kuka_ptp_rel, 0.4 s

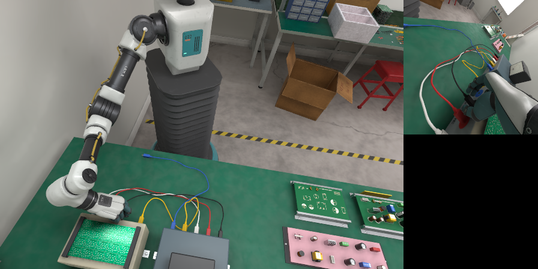R joints 34 41 65 69 -92 -85, 495 -469 74, 9 -8 -99, 34 94 -5, 29, tips 15 25 124, 24 69 126, 7 69 125, -10 40 66, -21 39 60. Torso joints 333. Base. Camera 823 -353 870, -53 32 -78, 43 90 8

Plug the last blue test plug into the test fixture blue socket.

PTP_REL {A1 -6.81, A2 4.01, A3 11.64, A4 3.76, A5 4.34, A6 11.98}
